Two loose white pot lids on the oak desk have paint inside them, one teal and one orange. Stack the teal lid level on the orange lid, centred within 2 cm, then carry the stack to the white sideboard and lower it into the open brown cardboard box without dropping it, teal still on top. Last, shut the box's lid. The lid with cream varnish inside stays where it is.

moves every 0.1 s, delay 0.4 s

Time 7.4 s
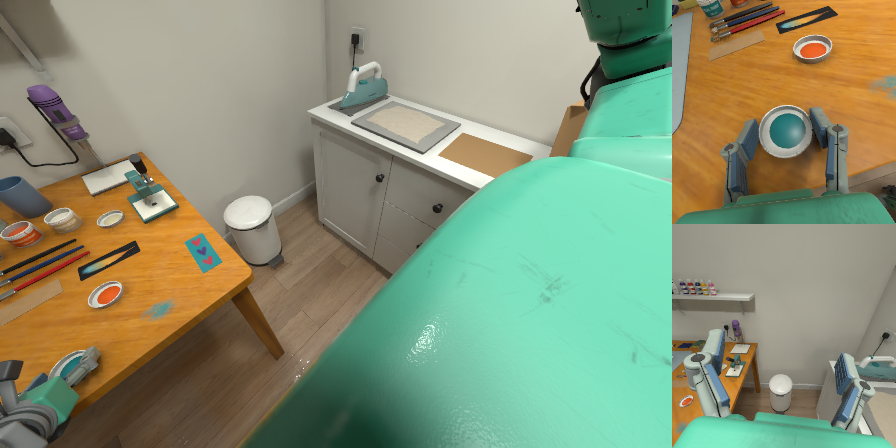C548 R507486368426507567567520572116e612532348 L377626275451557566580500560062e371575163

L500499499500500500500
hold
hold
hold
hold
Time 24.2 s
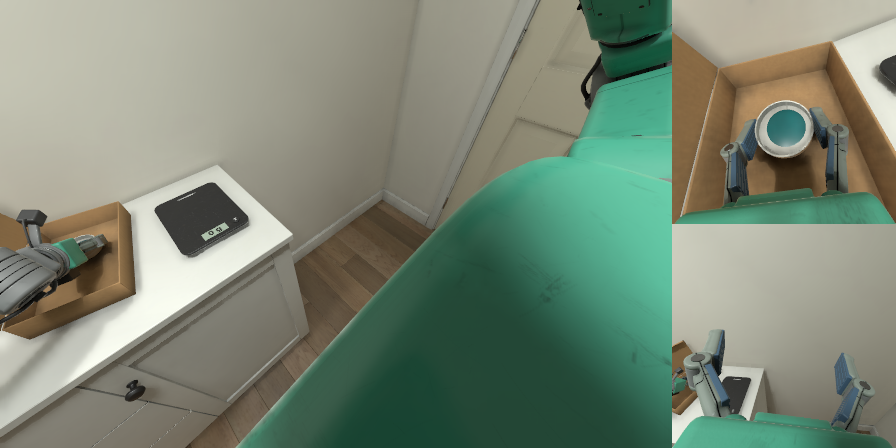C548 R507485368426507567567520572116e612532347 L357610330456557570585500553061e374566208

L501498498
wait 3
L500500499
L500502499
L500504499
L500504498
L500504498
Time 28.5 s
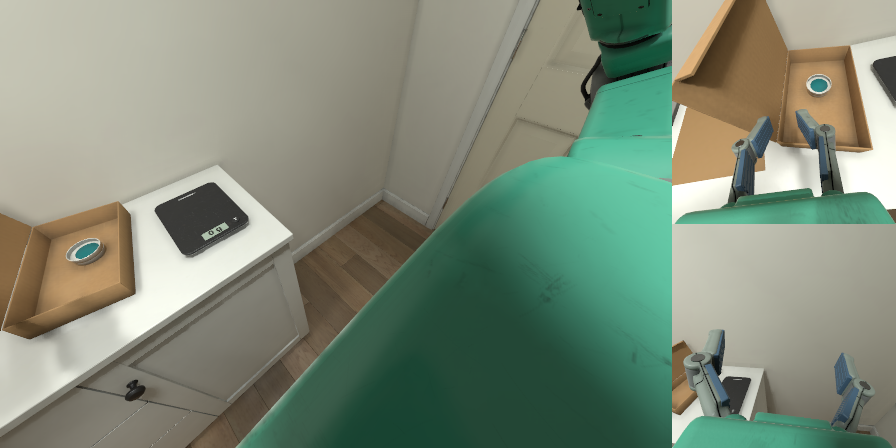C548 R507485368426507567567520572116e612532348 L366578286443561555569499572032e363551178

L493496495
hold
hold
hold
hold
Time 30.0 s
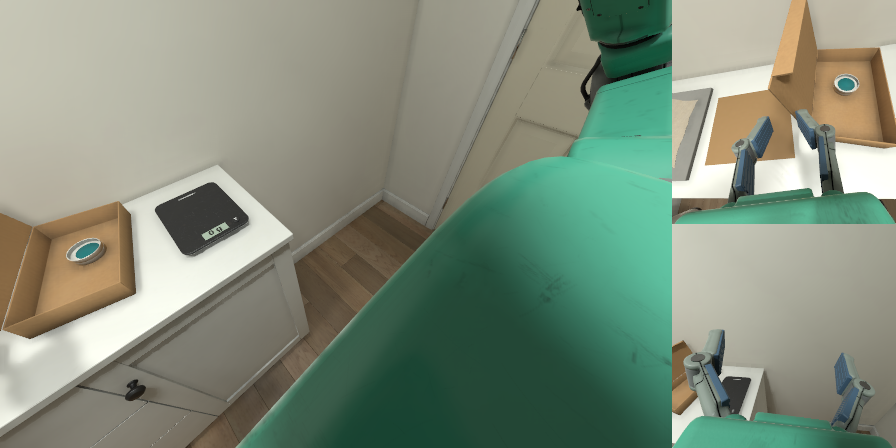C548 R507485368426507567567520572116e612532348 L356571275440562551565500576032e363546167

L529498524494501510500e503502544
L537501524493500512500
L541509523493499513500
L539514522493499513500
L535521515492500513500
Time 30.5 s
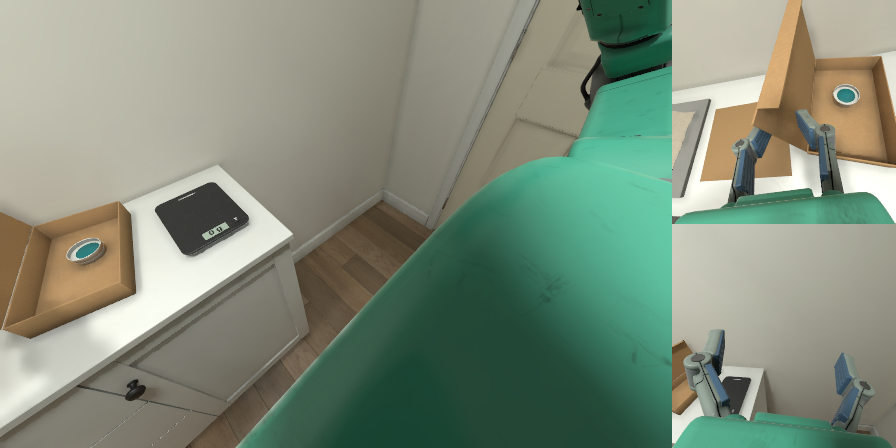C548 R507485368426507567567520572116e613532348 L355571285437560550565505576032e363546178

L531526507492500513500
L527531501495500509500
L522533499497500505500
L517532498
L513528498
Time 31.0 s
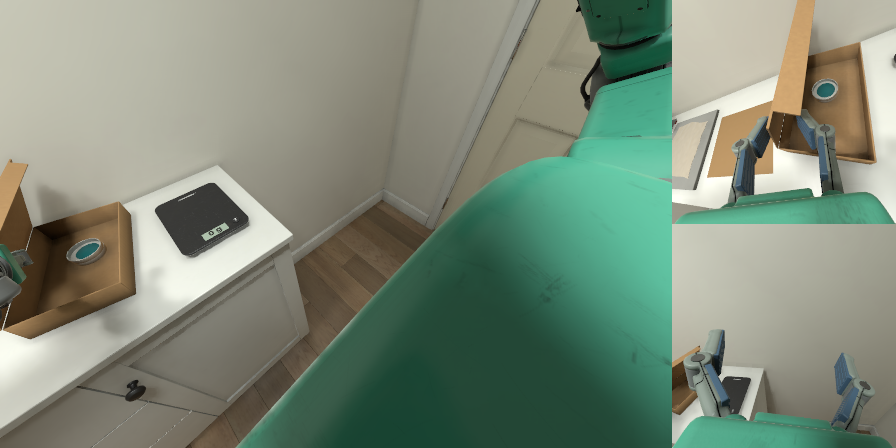C548 R507486368426507567567520571116e612532347 L374578297424550542561530574032e368548204

L510524497
L507519496e505516502
L505515495
L503511496
L502510496
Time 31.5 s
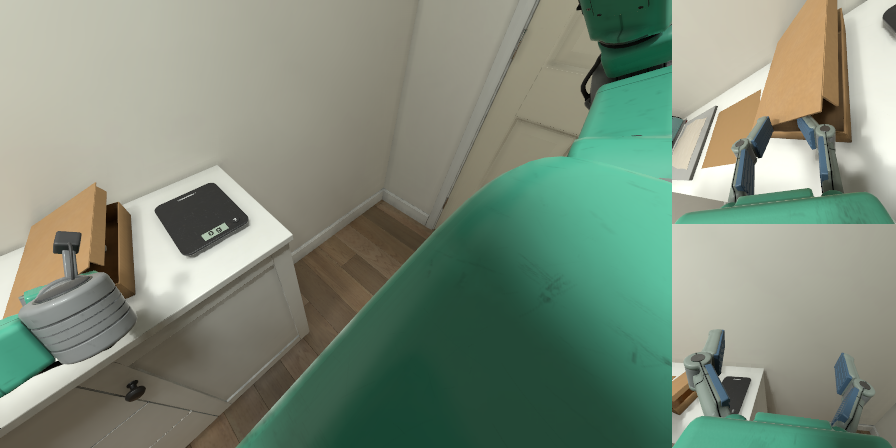C548 R507486368426507567567520572116e612532347 L385595297420545539557540572032e373557213

L501510496
L500508497
L501505498
hold
hold
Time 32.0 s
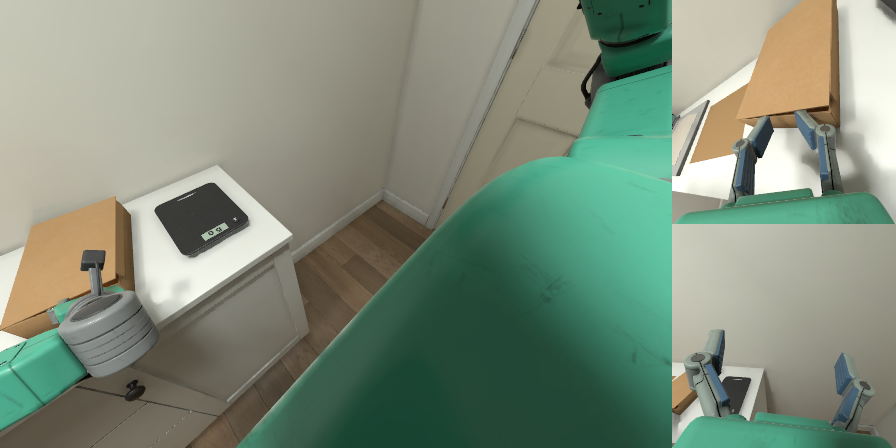C548 R507485368426507567567520572116e612531348 L388603296420545539557540572031e375563213

hold
L502499495
L505498491500500500540
L508495485500500500540
L511489480500500500540
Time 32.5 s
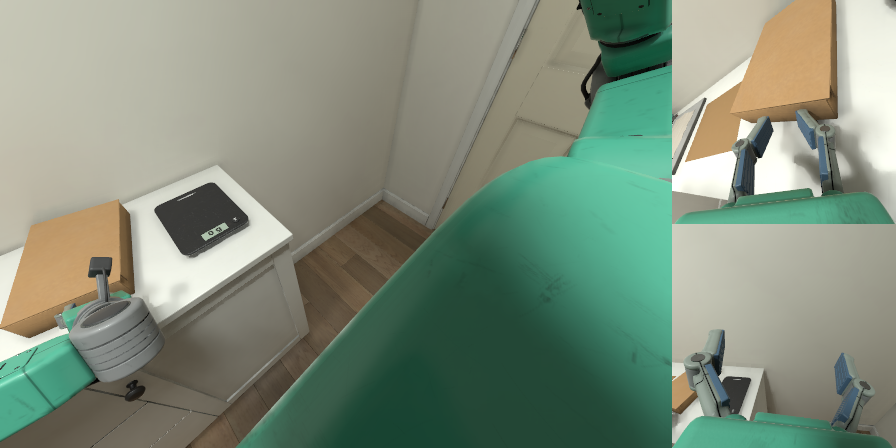C548 R507485368426507567567520572116e612532347 L388606295420546539557540572032e375564213

L514482476500500500540
L515476474500500500526
L514473477e495469507
L512474480e496444517
L508479486e500447517
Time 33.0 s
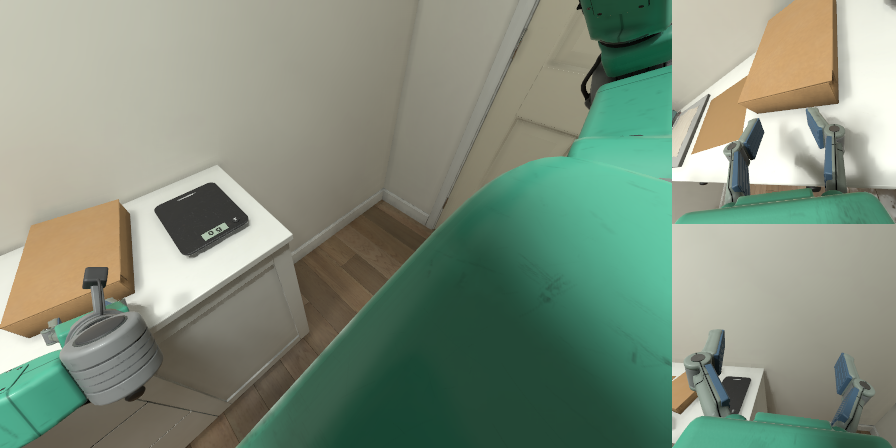C548 R507485368426507567567520572116e612532347 L393603289420546539558540571067e374564211

L504486490e502467510
L502493495e502484506
hold
hold
hold
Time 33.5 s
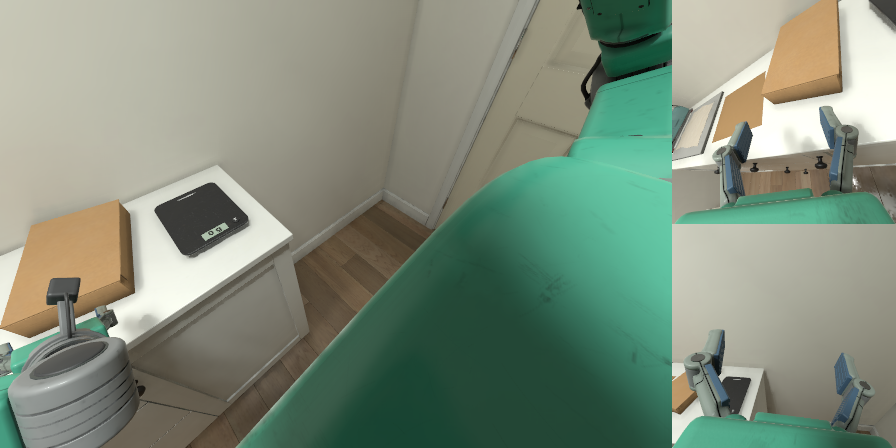C548 R507485368426507567567520572116e612532347 L399592279420545540558540571080e372546214

hold
L500499498
hold
hold
hold
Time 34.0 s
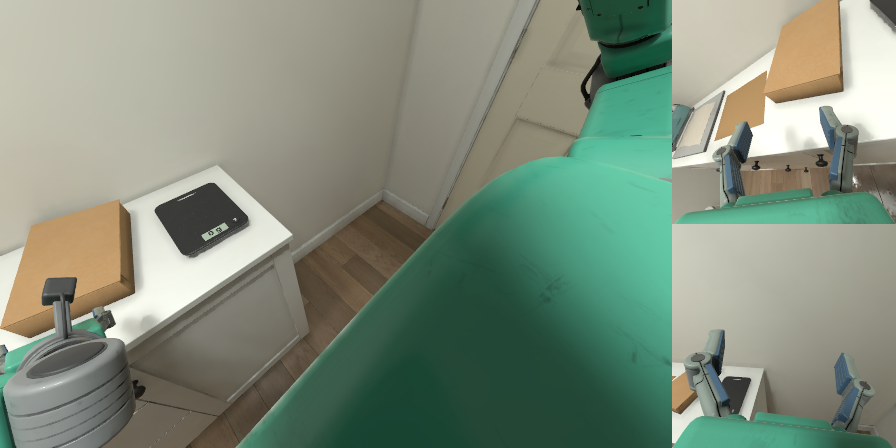C548 R507486368426507567567520572116e612532347 L399591278420546539558540571080e372542215

hold
hold
hold
hold
hold
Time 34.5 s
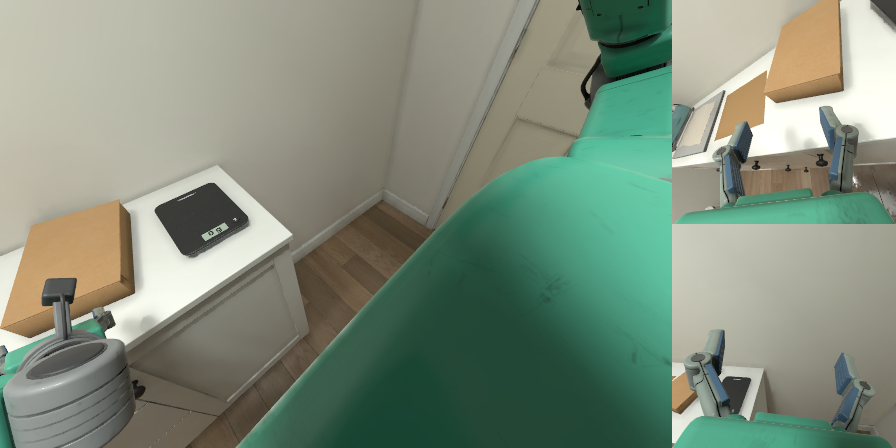C548 R507486368426507567567520572116e612532347 L399591278420546539558540571080e372542215

done
